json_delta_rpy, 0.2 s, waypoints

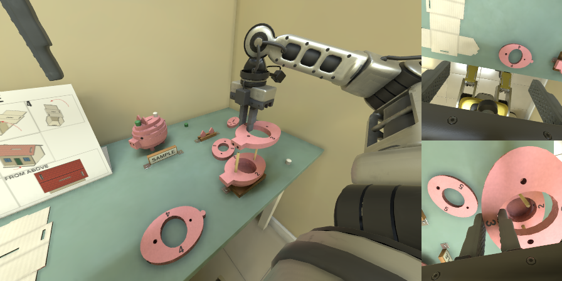R 360 -355 160, 0 -1 -100, -100 -4 0, 18. L 337 52 348, 0 0 -100, 0 -100 0, 110. Base. Head -35 35. Camera 112 -51 368, 67 -47 -57, -57 -82 0

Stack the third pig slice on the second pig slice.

{"right": {"position": {"x": -3.0, "y": 13.1, "z": -1.0}, "rotation": {"roll": 0.0, "pitch": 0.0, "yaw": 0.1}, "grip": 0.10}, "left": {"position": {"x": 0.0, "y": 0.1, "z": 0.0}}, "base": {"forward": -0.1, "left": 0.0, "turn_left": 0.0}, "head": {"pan": 0.1, "tilt": 0.0}}
